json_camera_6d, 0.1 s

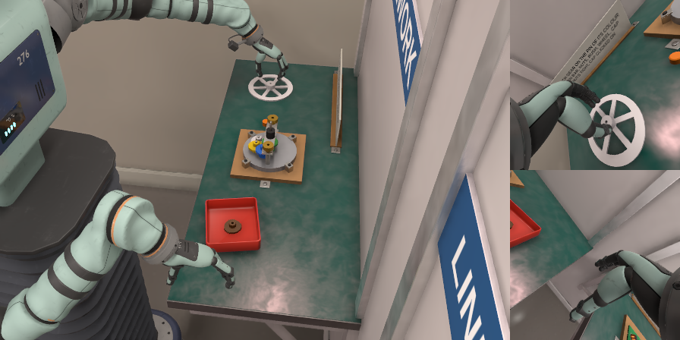R -95 188 901, 0 72 70, 100 -2 3, 81, tips 13 -10 103, 18 89 104, 3 90 105. L 44 -279 1533, 0 72 69, -99 -10 9, 43, tips 13 -11 105, 20 -67 105, 6 -67 105. Base. Camera 928, 1 -72 -70
{"right": {"position": [-0.095, 0.188, 0.901], "rotation": [-0.035, -0.696, 0.718, 0.999, -0.022, 0.028], "gripper": 0.081, "thumb": [0.013, -0.010, 0.103], "index": [0.018, 0.089, 0.104], "middle": [0.003, 0.090, 0.105]}, "left": {"position": [0.044, -0.279, 1.533], "rotation": [-0.133, 0.688, -0.713, -0.991, -0.095, 0.093], "gripper": 0.043, "thumb": [0.013, -0.011, 0.105], "index": [0.020, -0.067, 0.105], "middle": [0.006, -0.067, 0.105]}, "base": [0.000, 0.000, 0.000]}

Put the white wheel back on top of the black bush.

{"right": {"position": [-0.095, 0.189, 0.901], "rotation": [-0.035, -0.696, 0.717, 0.999, -0.022, 0.028], "gripper": 0.081, "thumb": [0.013, -0.010, 0.103], "index": [0.018, 0.089, 0.104], "middle": [0.003, 0.090, 0.105]}, "left": {"position": [0.045, -0.280, 1.549], "rotation": [-0.130, 0.695, -0.707, -0.992, -0.094, 0.089], "gripper": 0.043, "thumb": [0.013, -0.011, 0.105], "index": [0.020, -0.067, 0.105], "middle": [0.006, -0.067, 0.105]}, "base": [0.000, 0.000, 0.000]}
